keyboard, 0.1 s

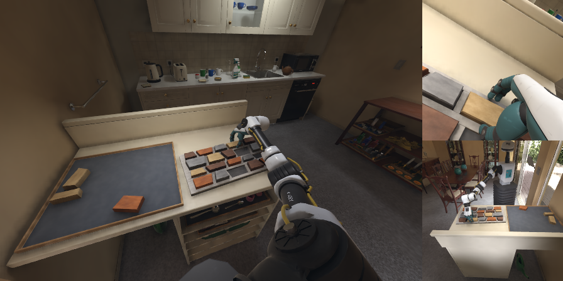R 160 545 684, -20 98 -7, -37 0 93, 50, tips 15 16 124, 24 78 125, 6 84 126, -10 40 64, -22 39 58. Base. Head -38 36. Camera 1463, 1 61 79, 100 -2 0

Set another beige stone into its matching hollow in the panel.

> d1 r10 s1 thumb 0 -3 0 index 0 3 0
